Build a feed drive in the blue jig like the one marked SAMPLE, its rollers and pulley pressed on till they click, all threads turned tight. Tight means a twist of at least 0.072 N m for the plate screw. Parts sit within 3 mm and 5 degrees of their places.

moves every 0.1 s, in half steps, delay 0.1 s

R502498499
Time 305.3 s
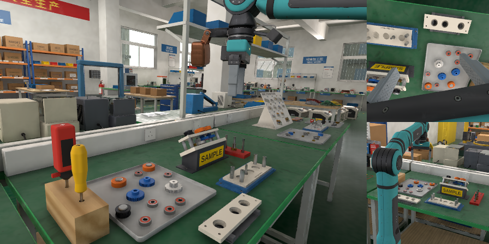C511 R535507395500600500462500407110

E504510
E514536
E526567
E535591
E537594
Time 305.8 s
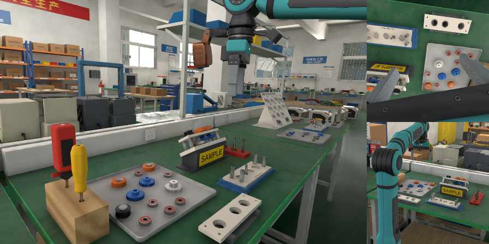C511 R535507395500600500462500407110

E529575
hold
hold
hold
hold
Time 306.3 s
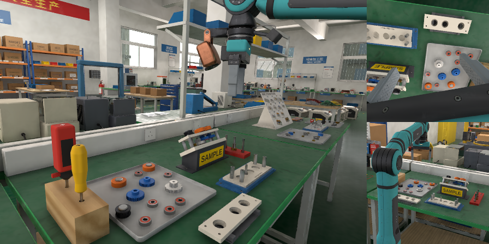C511 R535507395500600500462500407110

hold
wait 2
R494510496500492500460
R484522493500482500460
R473540491500472500460
R464552489500464500468
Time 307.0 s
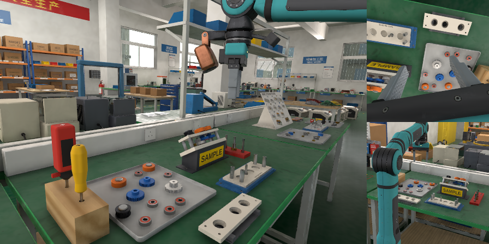C511 R532511395500600500471500404070

R461562489500460500500
R460566487500458502500
R459568486500456502500
R460570486500456502500
R460572489500458500500
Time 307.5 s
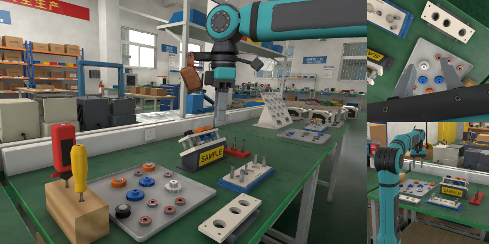C511 R521529392500600500509500400044

R459574488500458500500
R459576487500458500500
R460578486500458502500
R460580487499458502500
R460582488499458502500
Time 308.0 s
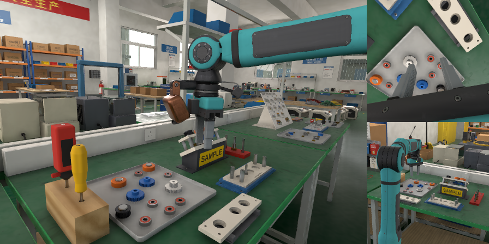C511 R512545389500600500538500408044

R460584488500458500500
R459586488500458500500
R460584488500458500500
R464582490499460502500
R472566490499468502500
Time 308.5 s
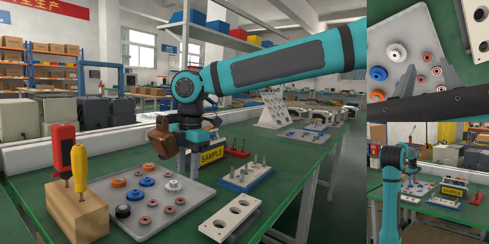C511 R503566387500600500567500426044

R480546493500478500500
hold
R497506497
hold
hold
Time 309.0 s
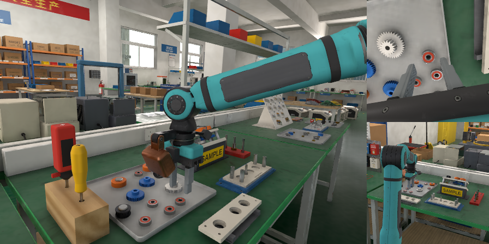C511 R500572386500600500574500433044

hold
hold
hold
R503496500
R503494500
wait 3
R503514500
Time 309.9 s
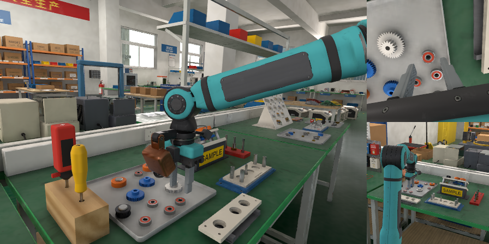C511 R500572386500600500574500433044

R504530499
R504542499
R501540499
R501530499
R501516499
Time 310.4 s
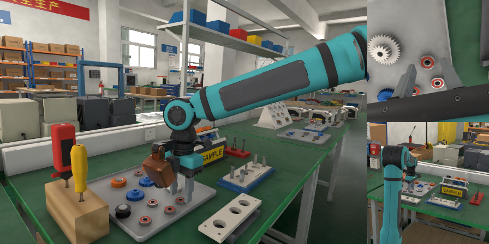C511 R500580386501600500574500433044

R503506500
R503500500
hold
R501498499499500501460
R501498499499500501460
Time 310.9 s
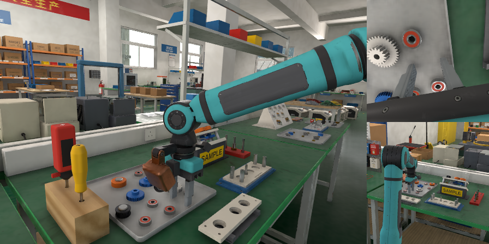C511 R500581386500600500574500433021

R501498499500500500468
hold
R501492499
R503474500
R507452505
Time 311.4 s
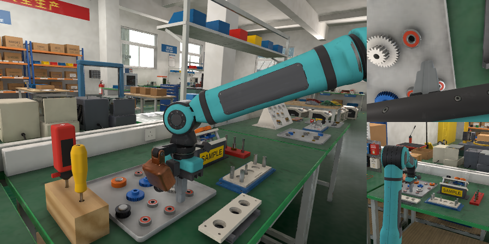C511 R501580386500600500574500433000

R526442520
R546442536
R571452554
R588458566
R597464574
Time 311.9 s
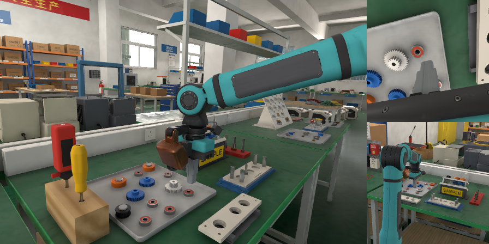C511 R514567397500600500574500433000

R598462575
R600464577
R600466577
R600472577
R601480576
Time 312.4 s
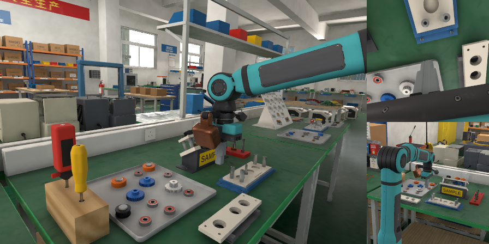C511 R537560414500600499574500433000

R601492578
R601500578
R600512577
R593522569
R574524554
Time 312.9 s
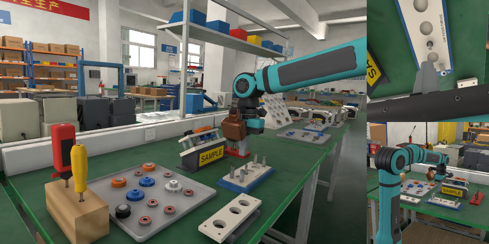C511 R557561430500600499574500433000

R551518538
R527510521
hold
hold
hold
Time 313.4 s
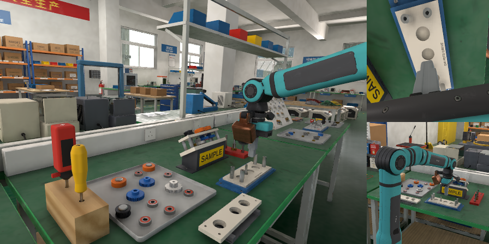C511 R564564436500600500574500433000

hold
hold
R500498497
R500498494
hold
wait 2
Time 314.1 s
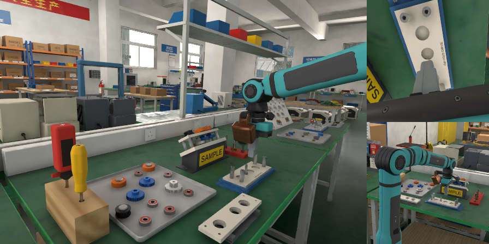C511 R564564435500600500574500433000

R485488489500500500540
R464478476
R437476457
R418482442
R404488433
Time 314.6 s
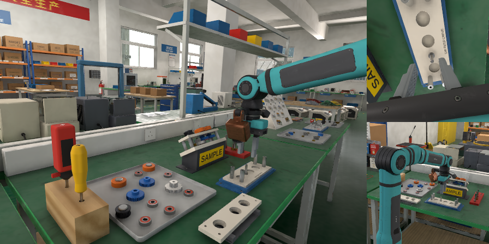C511 R554561429501600500574499433040

R400494432
R398498430
R398502433
R398508433
R398514433
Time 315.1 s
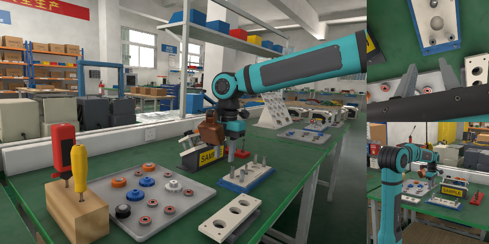C511 R528562412501600500574499433040

R400516432
R400518432
R400518432
R398518433
R400520432
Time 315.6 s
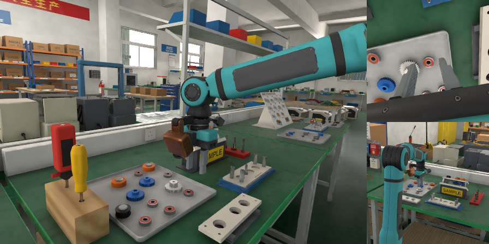C511 R507566398501600500574499433040

R401520433
R404520436
R408518441
R427516453
R451512467
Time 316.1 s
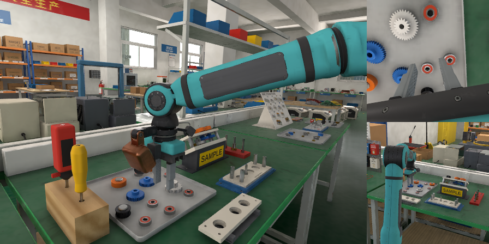C511 R485571384501600500574499433040

R477504483
hold
hold
hold
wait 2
R503498500
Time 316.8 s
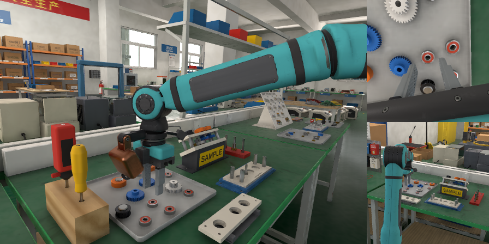C511 R482572382500600500574500433040

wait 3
R501514501
R501530501
R503542500
R503540500
R503528500
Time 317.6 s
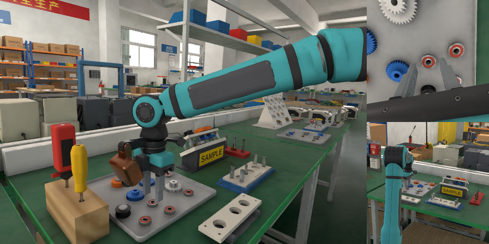C511 R482579383501600500574499433040

R503514500
R501504499
hold
hold
R503498500500500500460
hold
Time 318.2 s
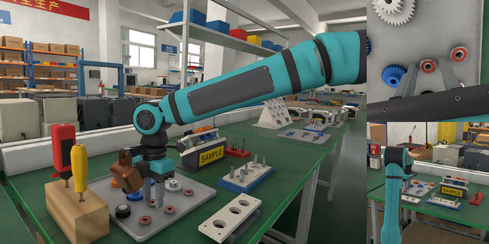C511 R482581383500600500574500433040

hold
R500496500
R500492500
R501484499
R501474499
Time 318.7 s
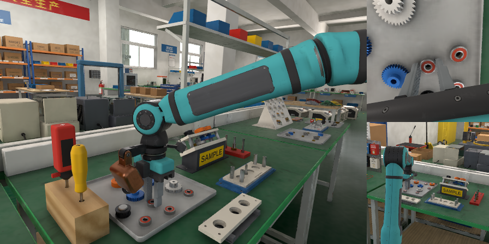C511 R482580383501600500574499433028

R501462499
R500464500
hold
R503492500
hold
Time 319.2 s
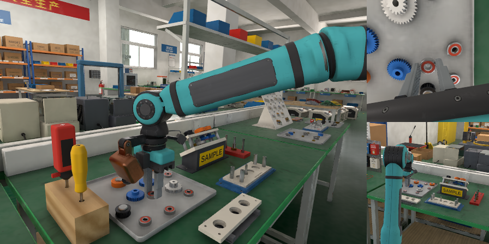C511 R482575383501600500574499433028

hold
hold
R517484509
R536470521
R566464543
R589468557
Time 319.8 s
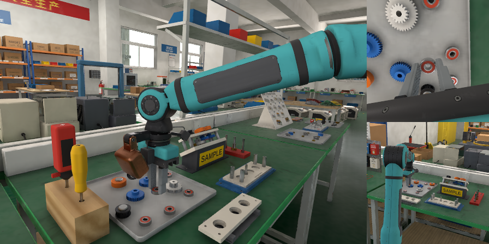C511 R490570388500600500574500433028

R603472566
R607472567
R606472569
R606472569
R606472569
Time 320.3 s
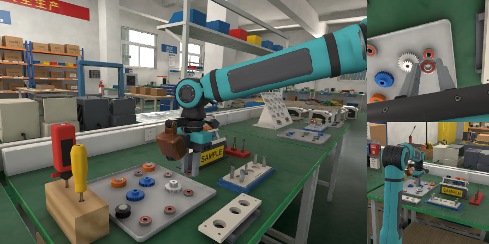C511 R511565402500600499574500433028

R607472567
R607472567
R607476567
R607482567
R609490569
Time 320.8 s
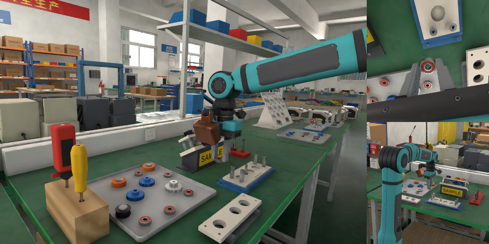C511 R536560418500600499574500433028

R609500569
R607512567
R600524563
R589534557
R563540540
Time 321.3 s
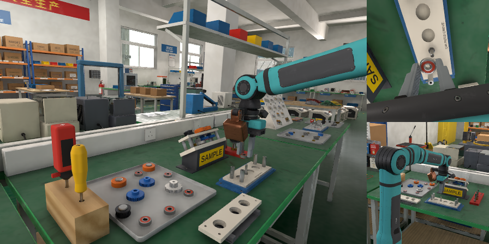C511 R561564434500600499574500433028

R537538523
R515524508
hold
hold
R500498497
hold
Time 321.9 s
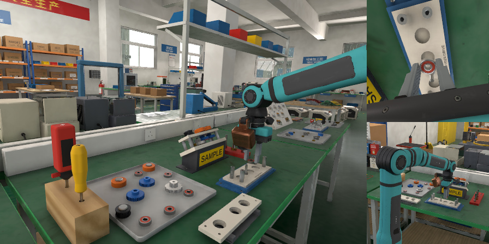C511 R564569436500600500574499433028

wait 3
R500498497
hold
hold
R500496497
hold
hold
R501516499
R504534499
R504544499
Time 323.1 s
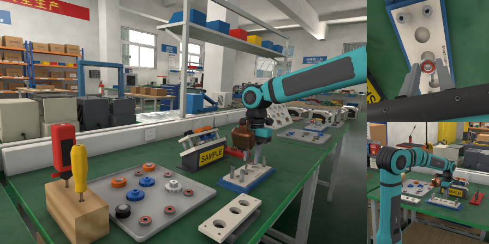C511 R564573436501600500574499433028

R501536499
R500524497
R500516497
hold
hold
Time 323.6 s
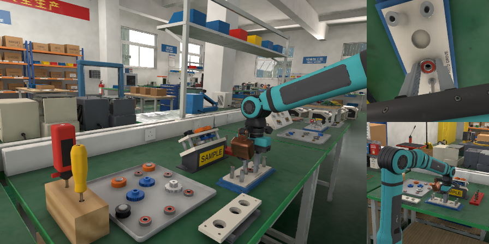C511 R564578436500600500574499433028

hold
R501498499501500501510
R501498499501500501508
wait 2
R500494497
R500472497
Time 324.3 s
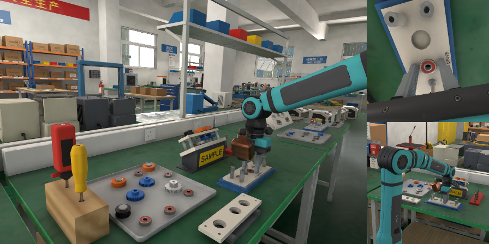C511 R564578436500600500574500433036

R496448496500500500507
R482422486
R463412474
R434428460500502500500
R412456451
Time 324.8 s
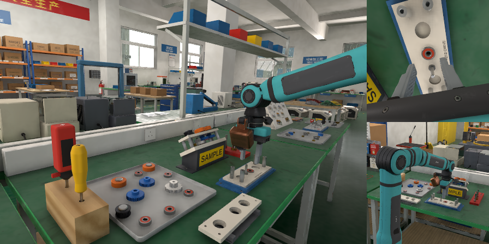C511 R558563432500600500574500432043

R393482449
R384492452500502500500
R378500460499504501500
R376508470499504501500
R375518484499504501500
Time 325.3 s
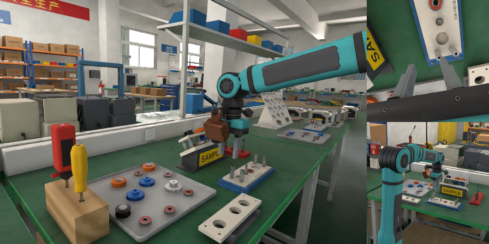C511 R531561422501600500572500431043

R376526492
R376532501500504503500
R378532510
R380532521501504501500
R387530526
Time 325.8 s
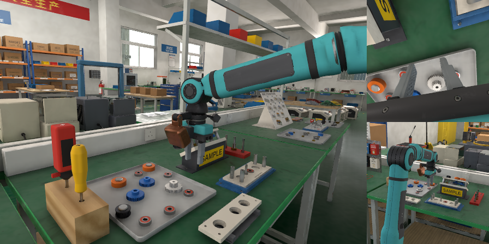C511 R505567423500600500570500429043

R411524525500502500500
R441516518
R472506509
hold
R500498500
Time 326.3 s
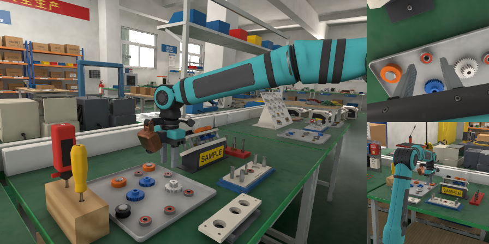C511 R489572427501600500569499428043

hold
hold
hold
R501514499
R500530500
R500542500
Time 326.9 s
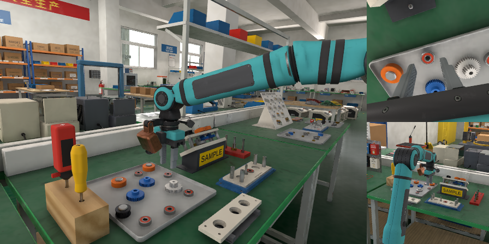C511 R489576428500600500570500428043

R501540499
R503528497
R501514499
R501504499
hold
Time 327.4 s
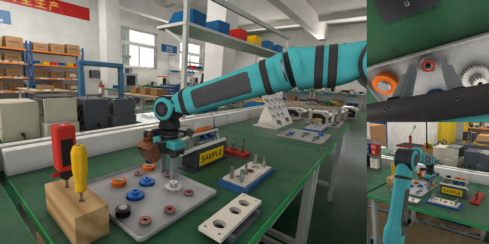C511 R489581428500600500570500428043

R501498499500500500460
R501498499500500500460
R501498499500500500462
hold
R501494499
R501472499
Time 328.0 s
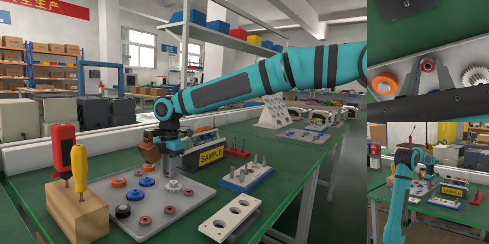C511 R489581428500600500570500428028

R506450497
R525436494
R549438489
R582448484
R607458484500498500500
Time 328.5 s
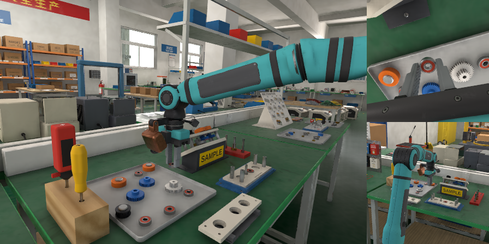C511 R500568426500600500570500428028

R624466487500496500500
R627468493
R626468501
R624468509499498499500
R626472519
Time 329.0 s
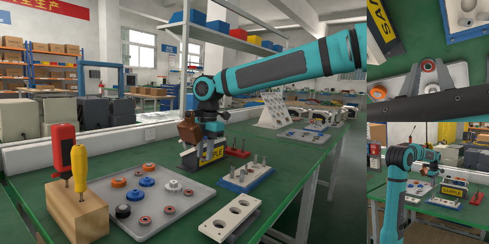C511 R529561426499600499571500430028

R626478525501496499500
R626488534501496499500
R624496542
R620506551501498499500
R614512557501498499500
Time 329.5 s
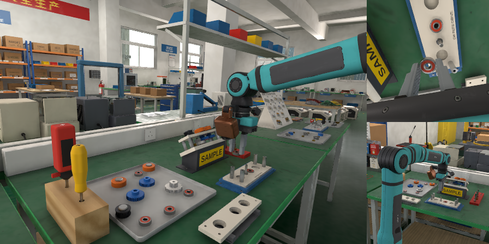C511 R554560434499600500573500432028

R603522557
R587528553500498497500
R559534538
R532536522501498499500
R511524509
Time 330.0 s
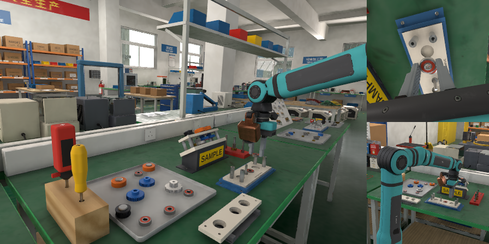C511 R572568444500600500574500433028

R504512502
R501500499
hold
hold
R501516499
R501536499
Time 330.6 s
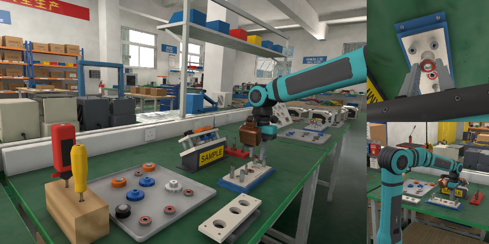C511 R572571445500600500574500433028

R501544499
R500536497
R502524496
R502516496
hold
